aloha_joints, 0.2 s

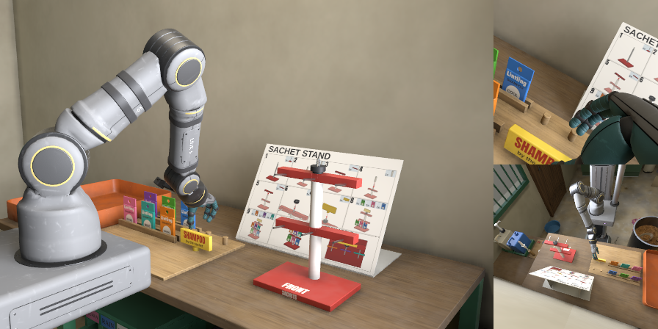R joints 36 45 42 126 1 -27 -9, 507 105 97, 17 37 -91, 99 -3 17, 44, tips 12 11 104, 18 67 105, 4 67 105. Torso joints 589. Base. Camera -361 -738 481, 77 61 -19, 62 -78 1
[0.626, 0.781, 0.729, 2.196, 0.023, -0.476, -0.162, 0.54, 0.012, 0.011, 0.104, 0.018, 0.067, 0.105, 0.004, 0.067, 0.105, 0.589, 0.000, 0.000, 0.000]

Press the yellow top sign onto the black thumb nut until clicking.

[0.620, 0.798, 0.725, 2.191, 0.015, -0.485, -0.163, 0.54, 0.012, 0.011, 0.104, 0.018, 0.068, 0.105, 0.004, 0.068, 0.105, 0.590, 0.000, 0.000, 0.000]
